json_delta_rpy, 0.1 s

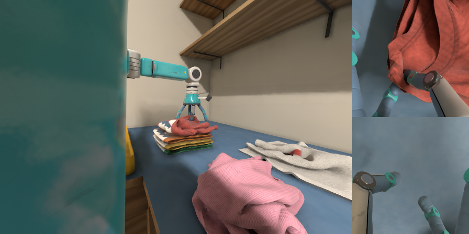R 489 -322 164, 0 -1 -100, -96 29 0, 34, tips 0 -24 123, 91 0 113, 0 24 123, -96 0 109. L 488 542 94, 0 -1 -100, -39 -92 1, 2, tips 0 -3 120, 75 0 122, 0 -19 121, -75 0 122. Base. Head 60 9. Camera 125 80 195, 50 85 -15, 86 -51 0

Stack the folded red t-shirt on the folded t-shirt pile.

{"left": {"position": {"x": -0.5, "y": 0.3, "z": -1.2}, "rotation": {"roll": 0.0, "pitch": 0.0, "yaw": -0.6}, "grip": 0.00}}
